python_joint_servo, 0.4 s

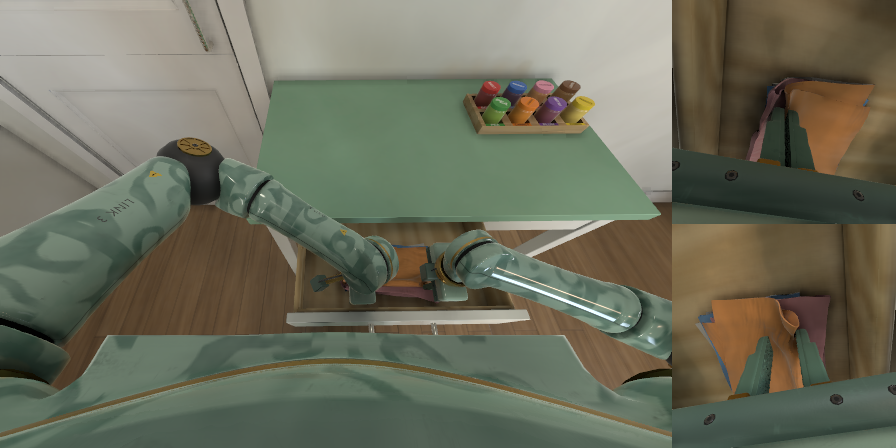R joints 25 55 -57 137 70 -110 13, 297 -222 742, 10 0 -99, -99 -1 -10, 26. L joints 82 -2 -115 108 86 -93 59, 293 -49 739, 11 1 -99, 99 2 11, 2. Torso joints 269. Base. Head 0 62. Camera 159 0 1285, 47 0 -88, 0 -100 0
right.servo_j([0.436, 0.958, -0.998, 2.390, 1.218, -1.924, 0.231])
right.gripper.move(0.026)
left.servo_j([1.424, -0.038, -2.006, 1.887, 1.499, -1.629, 1.024])
left.gripper.move(0.002)
torso.move(0.269)
base.move(0.000, 0.000, 0.000)
head.move(-0.001, 1.081)

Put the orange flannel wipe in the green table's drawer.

right.servo_j([0.441, 0.963, -1.004, 2.418, 1.238, -1.961, 0.268])
right.gripper.move(0.031)
left.gripper.move(0.000)
